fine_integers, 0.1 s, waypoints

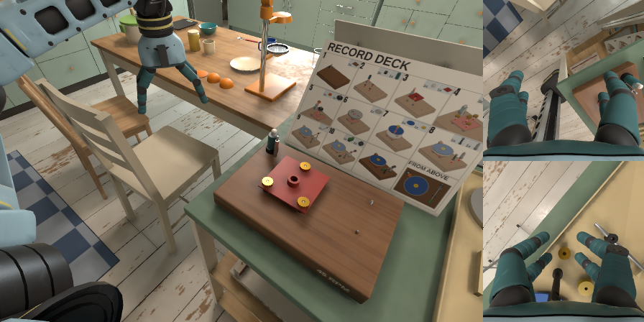R 410 -661 67, -30 -17 -94, -50 87 0, 38, tips 19 -28 131, 19 27 131, -19 26 131, -19 -27 131. L 468 378 215, -1 1 -100, 71 -70 -1, 112, tips 19 66 131, 19 -66 131, -19 -66 131, -19 66 131. Base. Camera 126 36 492, 62 31 -72, 45 -89 0
41005,-66050,6742,7197,-27077,1262,3825,1896,-2755,13086,1857,2690,13064,-1857,2620,13063,-1857,-2650,13084,46833,37803,21477,-28920,-12063,43,11170,1859,6609,13105,1857,-6609,13103,-1857,-6613,13101,-1857,6610,13103,0,0,0

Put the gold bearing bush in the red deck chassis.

40973,-66031,6765,7201,-27077,1265,3848,1900,-2752,13089,1857,2788,13061,-1857,2622,13060,-1857,-2582,13030,46817,37793,21488,-28904,-12056,26,11170,1859,6608,13105,1857,-6615,13100,-1857,-6614,13101,-1857,6610,13103,1,-31,4
